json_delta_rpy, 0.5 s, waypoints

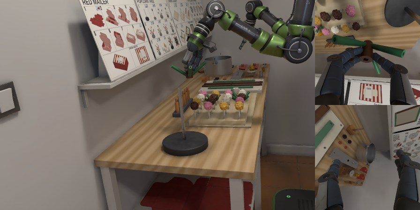R 458 -506 308, 68 -52 -52, 41 -31 86, 126, tips 0 -75 146, 12 74 147, -12 74 147. L 541 324 286, 40 -18 -90, 28 96 -6, 20, tips 0 18 143, 12 -19 146, -12 -20 146. Base. Camera 191 1496 507, 38 -88 -29, -92 -36 -12

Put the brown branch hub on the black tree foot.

{"right": {"position": {"x": -0.1, "y": 0.5, "z": 0.2}, "rotation": {"roll": 0.1, "pitch": 0.1, "yaw": 0.0}, "index": {"index_x": 0.0, "index_y": -0.1, "index_z": 0.0}, "middle": {"middle_x": 0.0, "middle_y": -0.1, "middle_z": 0.0}}, "left": {"position": {"x": -2.3, "y": 156.5, "z": 23.0}, "rotation": {"roll": 0.1, "pitch": 1.6, "yaw": 20.5}, "grip": 0.04, "thumb": {"thumb_x": 0.0, "thumb_y": -20.1, "thumb_z": -9.0}, "index": {"index_x": 0.0, "index_y": 19.4, "index_z": -7.2}, "middle": {"middle_x": 0.0, "middle_y": 21.4, "middle_z": -8.1}}, "base": {"forward": 0.0, "left": 0.1, "turn_left": 0.0}}
